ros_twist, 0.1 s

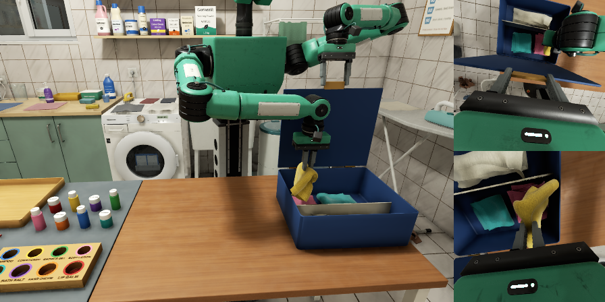R 526 64 984, -1 0 -100, -26 -97 0, 11. L 450 186 1253, 23 -6 -97, -26 -97 0, 70. Base. Camera 1227 -449 1391, -88 28 -39, 30 95 0

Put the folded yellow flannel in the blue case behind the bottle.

right_twist: {linear: {x: 0.000, y: 0.000, z: -0.020}, angular: {x: 0.00, y: 0.00, z: 0.00}}
right_gripper: {position: 0.008}
left_twist: {linear: {x: 0.000, y: 0.000, z: 0.000}, angular: {x: 0.00, y: 0.00, z: 0.00}}
left_gripper: {position: 0.065}
cmd_vel: {linear: {x: 0.000, y: 0.000}, angular: {z: 0.00}}
